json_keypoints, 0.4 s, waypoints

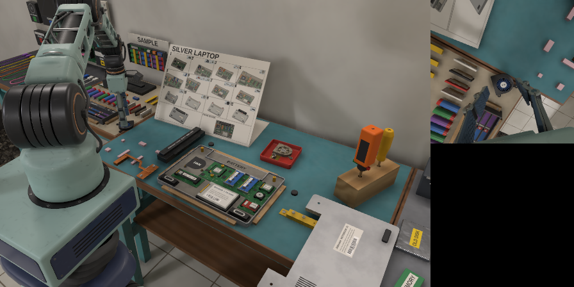R 561 381 46, 0 0 -100, -79 -61 0, 72. Base. Camera -277 -503 709, 72 41 -56, 49 -87 -2
{"arm": {"points": [560.6, 381.3, 166.5, 597.5, 409.3, 46.6, 524.7, 353.3, 46.3]}, "base": [0.0, 0.0, 0.000]}

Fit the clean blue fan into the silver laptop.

{"arm": {"points": [560.1, 379.1, 144.4, 596.2, 407.0, 24.2, 522.9, 351.5, 24.5]}, "base": [0.0, -0.1, 0.000]}
